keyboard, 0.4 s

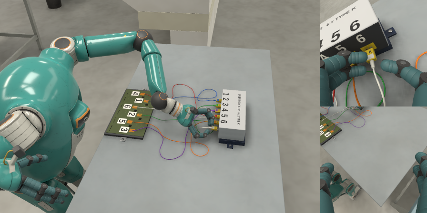R -317 655 536, 64 64 42, 53 3 -85, 126, tips 0 -75 146, 12 74 147, -12 74 147. L 158 882 938, 84 51 -17, -42 43 -80, 19, tips 0 19 130, 12 -17 130, -12 -18 131. Base. Camera 923, -3 63 78, 100 5 0

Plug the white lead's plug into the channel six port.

L> a1 i1 e1 l1 x1 middle 0 1 0
